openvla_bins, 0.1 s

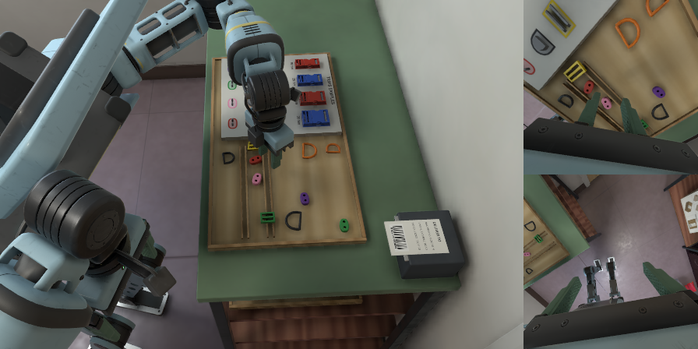R -179 158 621, 2 57 82, -27 79 -55, 110. L 18 -41 1038, 2 57 82, 60 65 -47, 37. Base. Camera 907, -2 -57 -82

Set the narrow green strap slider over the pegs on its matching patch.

128 128 128 128 128 128 255 127 145 118 128 138 142 87 128 128 128
